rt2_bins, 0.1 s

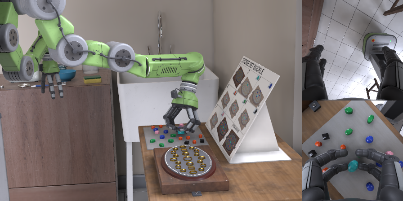R 523 -237 22, -38 -18 -91, -42 91 0, 14, tips 18 -17 130, 18 13 129, -18 19 131, -18 -18 131. L 278 427 86, 0 0 -100, 0 -100 0, 126, tips 18 74 147, 18 -74 147, -18 -74 147, -18 74 147. Base. Camera -367 -1688 541, 46 86 -23, 87 -48 -4

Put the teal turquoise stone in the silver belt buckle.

0 124 120 138 128 128 139 218 128 128 128 128 128 128 128 128 128 128 128 128 128 128 128 128 128 128 0 128 128 128 128 128 128 128 128 128 128 128 128 128 128 128
